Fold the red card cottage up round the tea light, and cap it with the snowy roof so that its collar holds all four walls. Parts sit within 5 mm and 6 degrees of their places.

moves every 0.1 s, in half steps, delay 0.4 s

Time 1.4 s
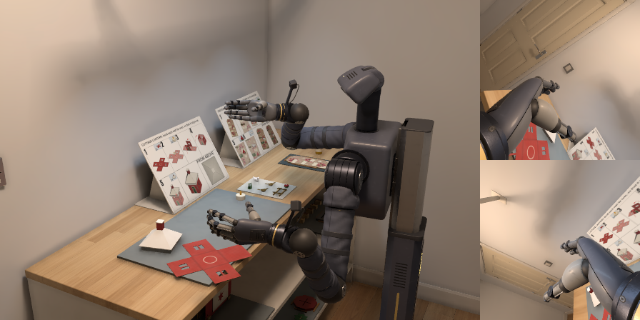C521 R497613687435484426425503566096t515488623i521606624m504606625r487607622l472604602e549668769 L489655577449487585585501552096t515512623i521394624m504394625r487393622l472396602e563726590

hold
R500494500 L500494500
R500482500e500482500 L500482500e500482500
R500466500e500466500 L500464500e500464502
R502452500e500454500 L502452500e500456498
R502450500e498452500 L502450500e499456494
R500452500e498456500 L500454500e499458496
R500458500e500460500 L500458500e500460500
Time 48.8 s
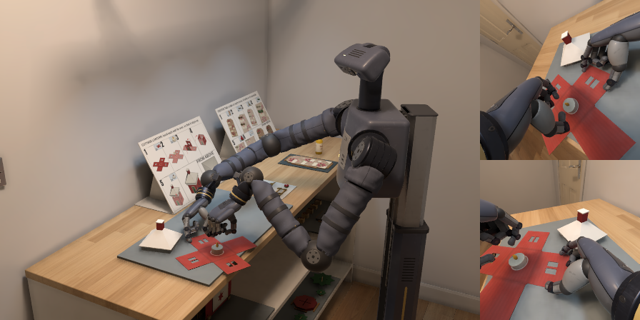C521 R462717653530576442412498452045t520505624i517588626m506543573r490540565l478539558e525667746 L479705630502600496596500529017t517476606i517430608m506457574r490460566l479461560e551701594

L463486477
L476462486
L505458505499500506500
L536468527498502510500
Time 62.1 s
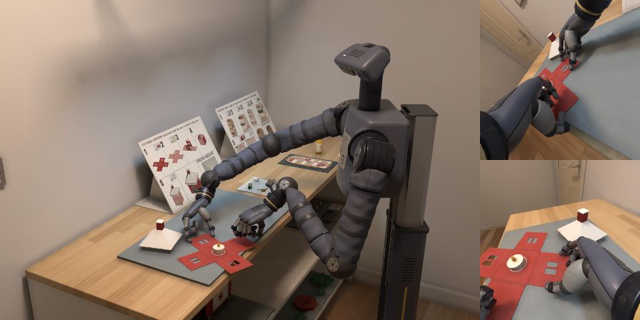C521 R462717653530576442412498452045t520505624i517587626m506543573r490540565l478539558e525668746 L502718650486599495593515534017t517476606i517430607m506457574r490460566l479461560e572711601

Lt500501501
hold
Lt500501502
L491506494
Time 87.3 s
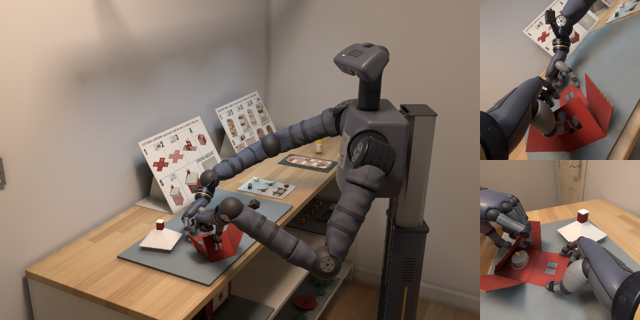C521 R462716653530576443412498452043t518507626i516586628m506544567r490542558l478541553e525668746 L473705632486597522552526419018t517476606i517430608m506457574r490460566l479461560e558700581

Rt499500500r500500502l500500502 L528504458
Rt501504501r500500502l500500502 L522484467
Ri500499500 L517460475
R502496502503500496500t501503501 L514452478e491488484
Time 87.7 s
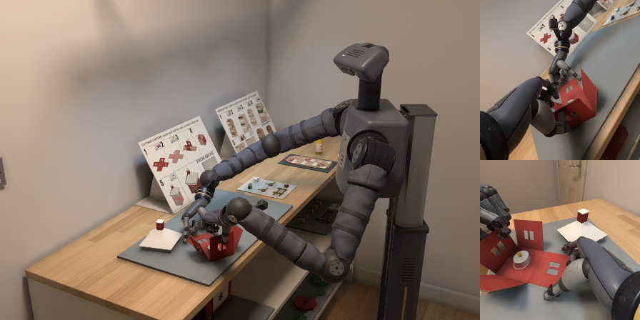C521 R462717652530576443412498452072t515488623i515604624m506544574r490541563l478540557e525668746 L480702621486597522552526419018t517476606i517430608m506457574r490460566l479461560e565700574

R503490509505500497500t500502501l501499501 L514458480e492490488
R497476518 L508474487
R489466525
R491476517
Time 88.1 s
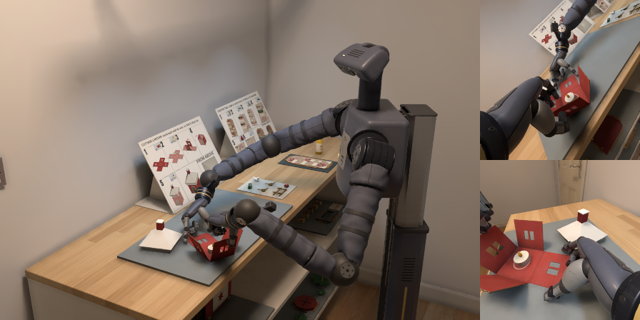C521 R462717652531576443412499452068t515490624i515602625m506544575r490541566l478540559e525667746 L484697614486596522552526419018t517476606i517430608m506457574r490460566l479461560e566698569

hold
R500500500
hold
R500500500
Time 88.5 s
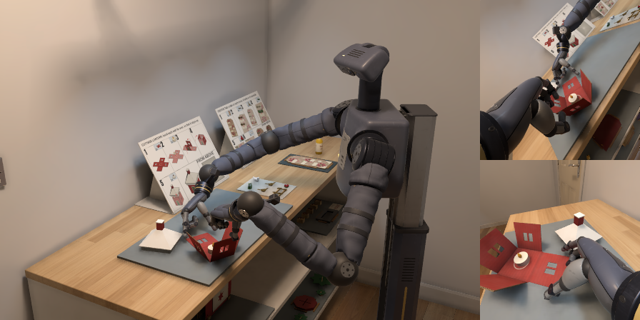C521 R461711656531577444412500452066t515492624i515602625m506544575r490541566l479539560e525664750 L486692612486597522552526419018t517476606i517430608m506457574r490460566l479461560e566697568

hold
L502498500
L504498501
R500500500
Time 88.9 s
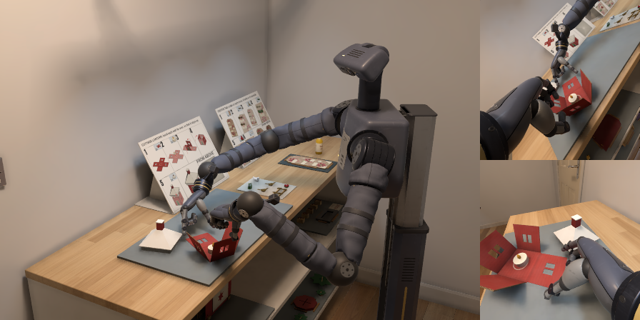C521 R461711657531577444412501452066t515492624i515602625m506544575r490541566l479539560e525664749 L486692612486597522552526419018t517476606i517430608m506457574r490460566l479461560e566697568

hold
hold
hold
Rt500499500i500501500
Rt500498499i500502499
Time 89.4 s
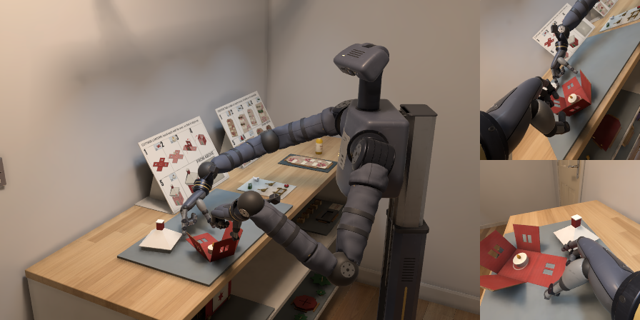C521 R460711657531577444412501452066t515492624i515602625m506544575r490541566l479539560e525664749 L486692612486597522552526419018t517476606i517430608m506457574r490460566l479461560e566697568

Rt500497499i500503499
Rt500496499i500503499
hold
hold
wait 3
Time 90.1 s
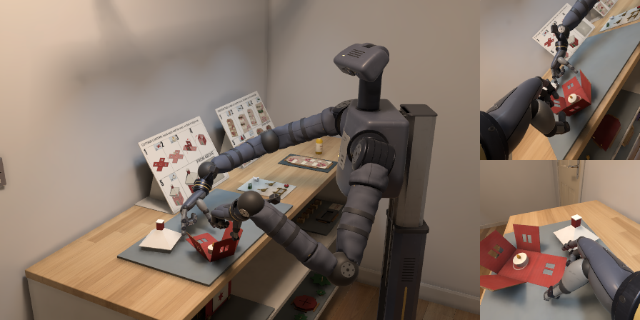C521 R460711657531577444412501452071t515489623i515605624m506544575r490541566l479539560e525664749 L486692612486597522552526419018t517476606i517430608m506457574r490460566l479461560e566697568

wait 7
R498498500501490506500t500506502i500489502 L505502493505484495500
R496494499504482513500t500513501i500482498 L511504486510470492500
R498492498505478515500t500513501i500484497 L513506482512464490500
R499492496507476516500t500511500i500487488 L513506482514462490500
R498492498505476517500i501488485 L513506482514460490500
R496494499505476517500i501489488 L513506482512460488500
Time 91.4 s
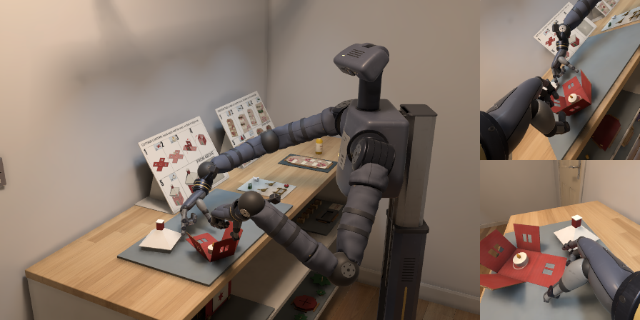C521 R460711657532578446415498447067t515490624i515600625m506544575r490541566l479539560e524665748 L487692611487596524560527424018t517476606i517430608m506457574r490460566l479461560e569698569

R498494498505476517500t500500497i501490493 L513506482512462488500e535520523
R498492498505478517500t500505493i500498498 L513508484512462490500
R498494498507478516500t501511486i501496500 L513510486512462490500
R498494498507476516500t500511484 L510512490512462490500
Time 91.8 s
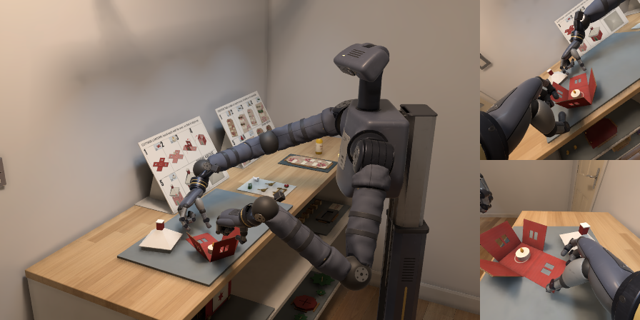C521 R460710657530584456427491433042t515504626i516578611m506544575r490540566l479539560e523664744 L490694607486594530581528448018t517476606i517430608m506457574r490460566l479461560e578702571

R496496497505476517500t500509488i500497500 L505514495512462490500
R498498498505476517500t501509494 L502518500514462488500
R498502498505476517500t499500501i500496499m500500499l500500499 L497522506514460488500
R498504498505478517500t500506499i501491497m500500497r500500498l500500498 L494526511512460490500
